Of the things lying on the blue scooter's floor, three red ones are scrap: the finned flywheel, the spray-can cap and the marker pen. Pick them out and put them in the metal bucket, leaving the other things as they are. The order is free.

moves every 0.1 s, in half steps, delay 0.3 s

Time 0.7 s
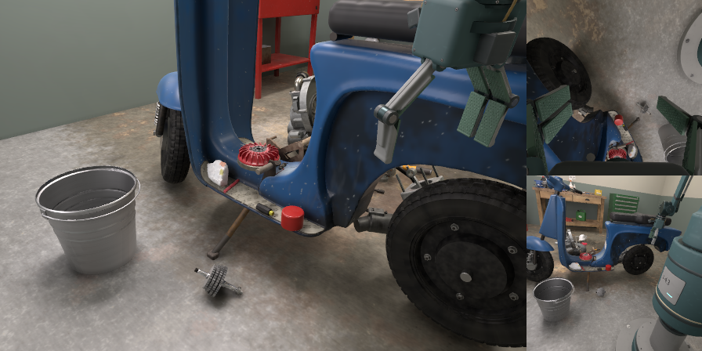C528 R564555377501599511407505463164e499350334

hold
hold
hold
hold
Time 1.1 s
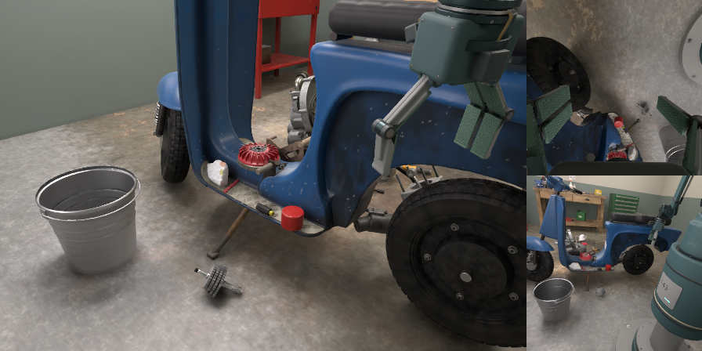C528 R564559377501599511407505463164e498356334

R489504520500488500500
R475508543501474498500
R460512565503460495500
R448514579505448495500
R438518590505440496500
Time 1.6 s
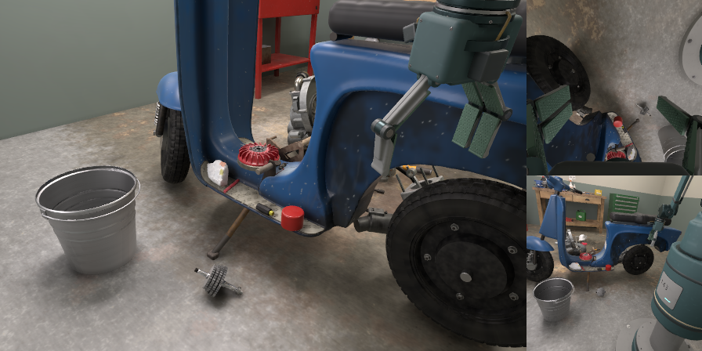C528 R563559378500599511409505460164e497356335

R432518592505438496500
R427516589505438496500
R424516586507438496500
R422518584507440496500
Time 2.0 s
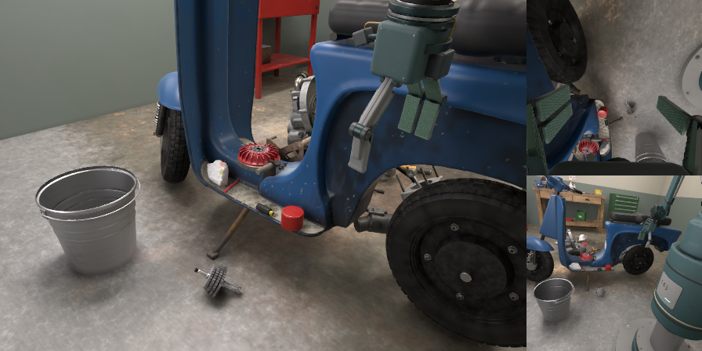C528 R553562395500599513430509429164e494358345

R420518583507440496500
R417516580508438498500
R415516576510438497500
R412516573510438497500
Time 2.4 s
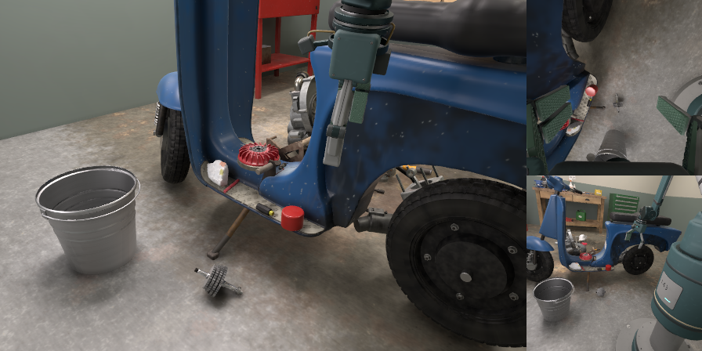C528 R536566415498599515472514405164e487361358

R409516569509440495500
R406518566509440495500
R401518563510438497500
R402518559510438497500
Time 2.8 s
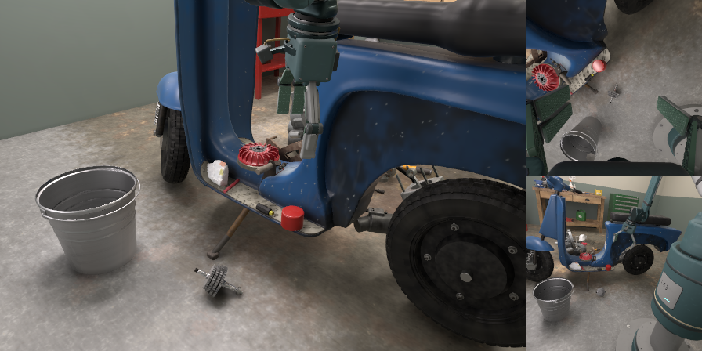C528 R517570432495598518520518404164e479364370

R402518559510440497500
R404522565510440497500
R412526573512438497500
R429536589512438497500
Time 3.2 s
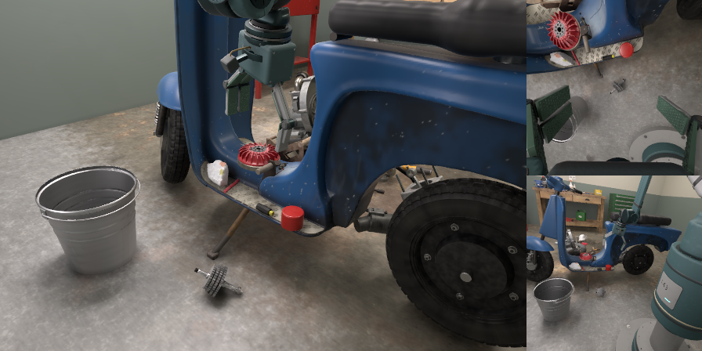C528 R496574446491598519562520425164e469368381

R450544601511442495500
R480550612513446494500
R505550613515448496500
R530552612515452496500
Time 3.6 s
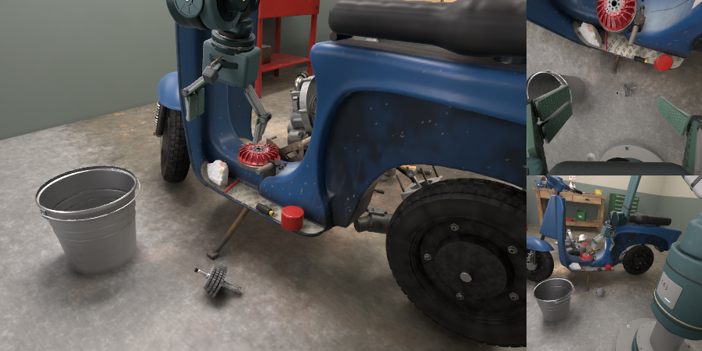C528 R477580462487597521591520463164e460375393

R548552611515454494500
R557550607516456491500
R562548603518458491500
R564546600518460489500
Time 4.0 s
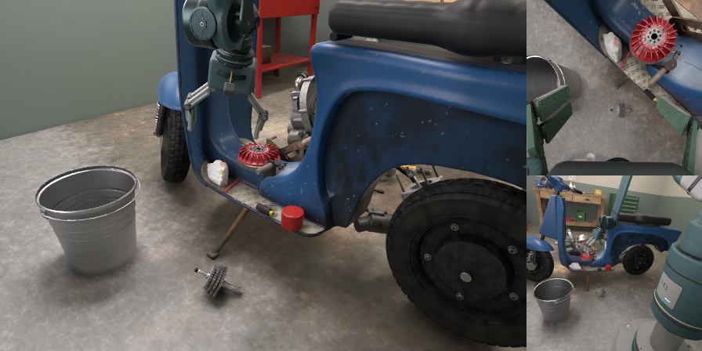C528 R476592487483596522599517504164e460391404

R562544595518462489500
R556538580516468489500
R548532566514474492500
R534522548512482492500
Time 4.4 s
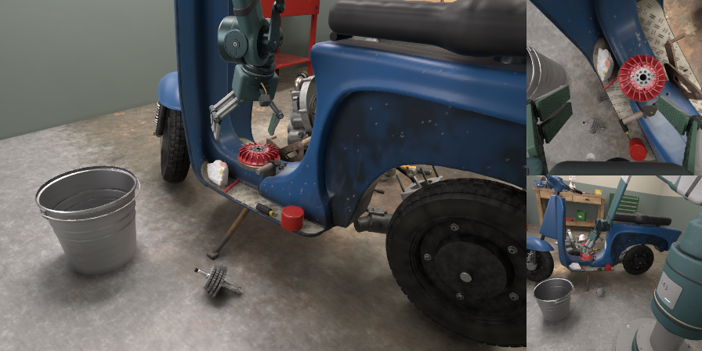C528 R489602510480595524592509539164e466410411

R526516532509488493500
R515506517
hold
R502498499504502499500
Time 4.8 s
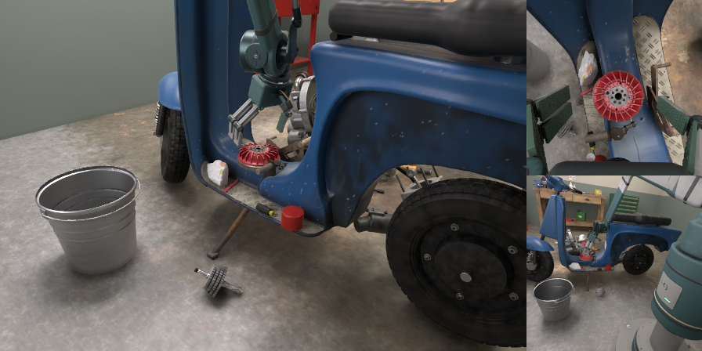C528 R498610525479594527581501559164e470424414

hold
R500504500
R496518499
R493536498
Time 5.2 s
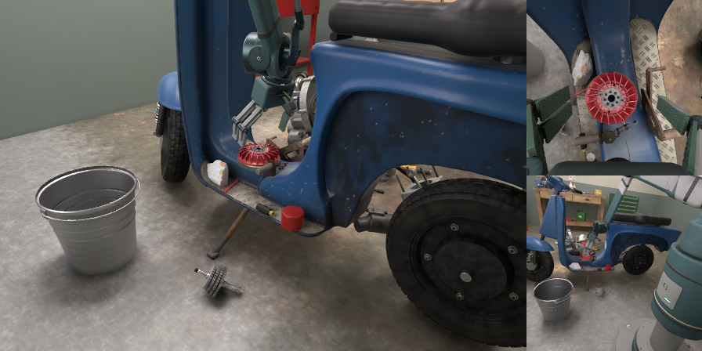C528 R500610527480594529580498561164e470426415

R494554500
R494564500
R496558499
R500546500
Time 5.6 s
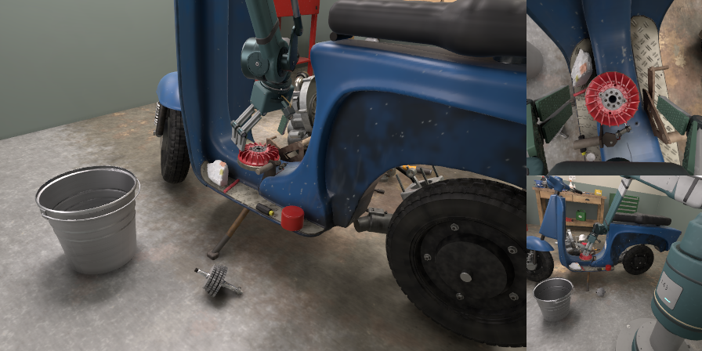C528 R500615527480594529580498560164e470429415

R500534500
R500524500
R500512500
hold
